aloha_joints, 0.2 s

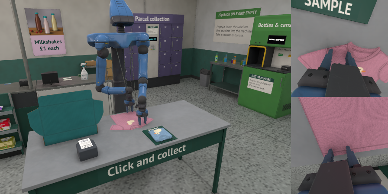R joints -46 -16 112 0 -96 46, 258 -33 22, 0 0 -100, 0 -100 0, 43. L joints -28 31 53 0 -84 28, 550 -33 21, 0 0 -100, 0 -100 0, 44. Torso joints 762. Base. Camera 1941 -712 830, -84 43 -34, 46 89 -1
[-0.486, 0.546, 0.920, 0.002, -1.468, 0.485, 0.46, -0.799, -0.280, 1.961, -0.003, -1.681, 0.801, 0.46, 0.762, 0.000, 0.000, 0.000]

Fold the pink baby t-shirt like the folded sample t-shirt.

[-0.485, 0.552, 0.890, 0.003, -1.441, 0.483, 0.46, -0.795, -0.276, 1.938, 0.001, -1.668, 0.797, 0.46, 0.762, 0.000, 0.000, 0.000]
